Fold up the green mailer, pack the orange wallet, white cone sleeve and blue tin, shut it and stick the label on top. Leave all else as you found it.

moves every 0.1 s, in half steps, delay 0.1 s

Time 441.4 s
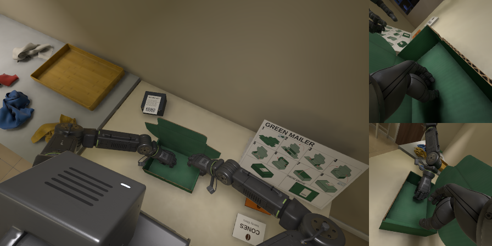C562 R512717307485599500428489569046t513510604i517568605m503568605r489569602l477570591e583648242 L479755323501600500404502529019t513477604i518446605m503445606r490445602l477444592e393676326

R494434504490542511500
R496432505492542512500
R496434505492542512500 Lt499507501
R497436508491542514500
R500440513491542514500
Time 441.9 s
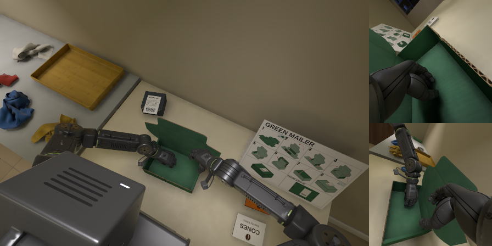C562 R511702308477597499454490588046t513510604i517568605m503568605r489569602l477570591e584647237 L479755323501600500404501529018t513476605i518446605m503446605r490445602l477444592e393676326

R502442518491542514500 Lm500499500
R503444520492540516500e503488503
R505446523494540517500
R504448525493540519500 Lt498507501
R506450525493540519500
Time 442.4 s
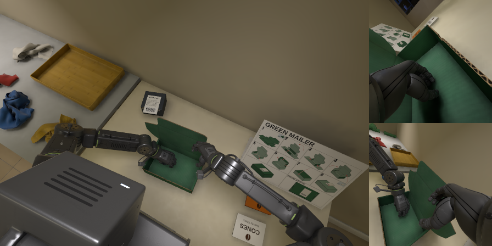C562 R512689312466594502485493599046t513510604i517568605m503568605r489569602l477570591e585646236 L479755323501600500404501529018t513476604i518446605m503445606r490445602l477444592e393676326

R506450525493540519500
R506452525494540517500
R506454530494540517500
R514466545495540513500
R524478559497540509500 Lt498506502
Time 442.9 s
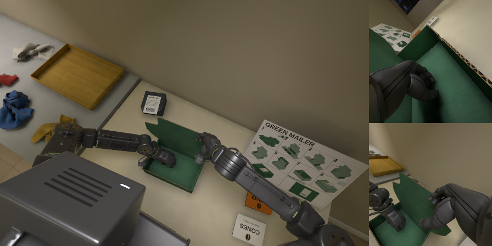C562 R513678318454589509516498599046t513510604i517568605m503568605r489569602l477570591e584645239 L479755323501600500404501529018t513476604i518446605m503445605r490445602l477444592e393676326

R527492567501536504500
R528500561501530503500 Lt498506501
R518504540500520500500
R508502520
R501500504501504498500
